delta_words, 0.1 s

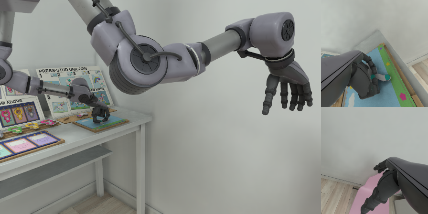R 329 148 588, 0 100 0, 83 0 56, 96, tips 15 -12 123, 26 105 124, 5 106 125, -16 106 122, -40 102 103. L -297 370 1075, 0 100 -1, -51 -1 -86, 5, tips 15 -31 108, 22 -56 109, 5 -45 62, -12 -43 55, -28 -40 51. Base. Camera 1143, 1 25 97, 100 -2 0

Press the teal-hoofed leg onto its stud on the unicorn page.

R right 0t500500500 L up 3 tipaway 0 close 5t502492497i499507496m500500500r500500500l500501501 B500500500
